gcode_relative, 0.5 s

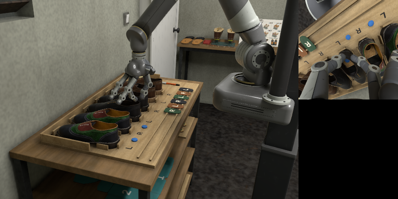R 503 139 157, 0 0 -100, 38 93 0, 14, tips 0 -20 176, 30 124 158, 0 17 178, -30 125 157. Base. Camera -135 1151 641, 46 -80 -39, -86 -50 2

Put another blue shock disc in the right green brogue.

G91 G1 X-35.2 Y14.5 Z-60.2 A-0.1 B-0.3 C28.4 S13.8
